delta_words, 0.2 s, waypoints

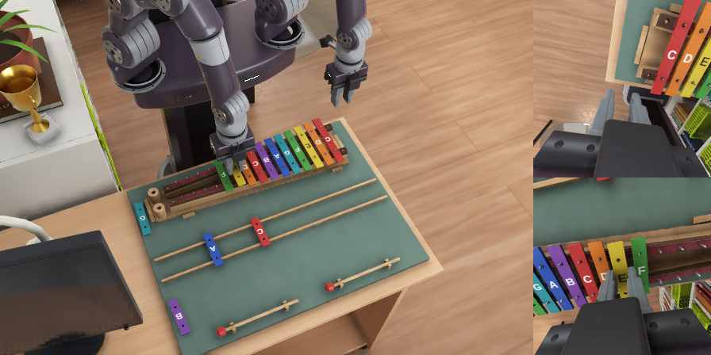R -66 1107 781, 0 100 0, -92 0 -40, 19. L 208 1073 975, -1 100 0, -92 0 -40, 25. Base. Camera 1189, 1 83 56, 100 -1 0

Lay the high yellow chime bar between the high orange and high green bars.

R down 5 tipaway 0 close 19 L right 0 B500500500
